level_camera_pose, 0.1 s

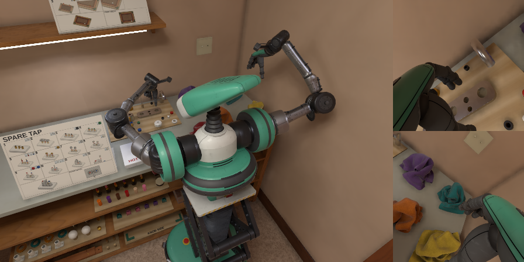R 304 533 1080, 0 100 0, -40 0 92, 96, tips 15 -12 123, 21 106 124, 4 106 125, -13 107 122, -28 104 102. L -264 788 1198, 0 100 -1, 38 -1 -93, 70, tips 15 -4 125, 24 -89 126, 6 -90 125, -10 -40 66, -21 -39 60. Base. Camera 920, 0 66 75, 100 0 0
R576633520500600500460500592096t500500500i500500500m500500500r500500500l500500500 L434697550500600499538499407070t500500500i500500500m500500500r500500500l500500500 B500500500

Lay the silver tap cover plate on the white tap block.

L427707554500600499538500407070m501500500
